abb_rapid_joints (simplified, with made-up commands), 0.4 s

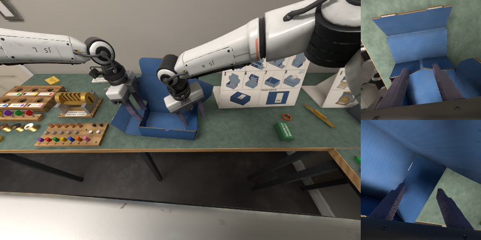R joints 110 -5 -123 81 -75 78 -124, 475 -32 914, 13 -33 -94, 34 -87 35, 72. L joints 112 45 -123 99 -69 64 -47, 478 201 930, 1 -18 -98, 100 -3 1, 54. Torso joints 371. Base. Head 4 53. Camera 144 5 1332, 60 4 -80, 7 -100 0
T_ROB_R: MoveAbsJ [109.9,-4.8,-123.0,80.7,-74.5,78.2,-124.4], v10, fine, tool0;
T_ROB_R: g_MoveTo 71.8;
T_ROB_L: MoveAbsJ [112.4,44.5,-122.7,98.9,-68.6,63.9,-47.1], v10, fine, tool0;
T_ROB_L: g_MoveTo 53.5;
Set_torso [370.8];
Set_base [0.0,0.0,0.0];
Set_head [3.9,52.7];

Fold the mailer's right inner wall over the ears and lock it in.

T_ROB_R: MoveAbsJ [112.4,-8.5,-124.6,85.2,-81.8,78.5,-130.0], v50, fine, tool0;
T_ROB_R: g_MoveTo 88.1;
T_ROB_L: MoveAbsJ [112.1,44.4,-123.0,98.9,-68.8,63.7,-47.0], v10, fine, tool0;
T_ROB_L: g_MoveTo 53.6;
Set_torso [369.6];
Set_base [0.1,0.0,0.0];
Set_head [3.9,52.6];
